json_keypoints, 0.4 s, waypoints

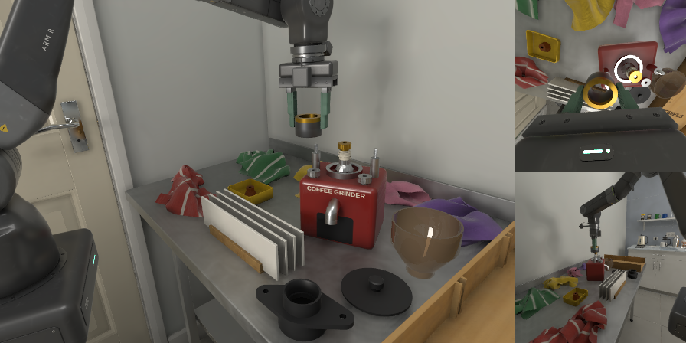R 643 33 249, 0 0 -100, 64 -77 0, 58. Base. Camera 306 -564 396, 31 88 -35, 93 -36 -7
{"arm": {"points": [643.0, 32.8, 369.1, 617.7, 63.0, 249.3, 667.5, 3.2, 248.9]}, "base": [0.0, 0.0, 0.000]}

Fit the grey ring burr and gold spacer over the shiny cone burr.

{"arm": {"points": [692.8, -20.3, 369.3, 670.9, 6.1, 249.3, 714.7, -46.6, 249.3]}, "base": [0.1, 0.0, 0.000]}
